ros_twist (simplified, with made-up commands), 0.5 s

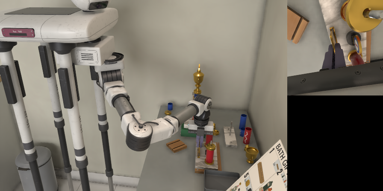R 658 -8 75, 0 0 -100, 100 1 0, 3. Base. Camera 625 -1096 856, -19 88 -44, 98 20 -3

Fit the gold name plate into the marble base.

twist: {linear: {x: 0.000, y: 0.001, z: -0.017}, angular: {x: 0.00, y: 0.00, z: -0.01}}
gripper: {position: 0.000}
cmd_vel: {linear: {x: 0.000, y: 0.000}, angular: {z: 0.000}}
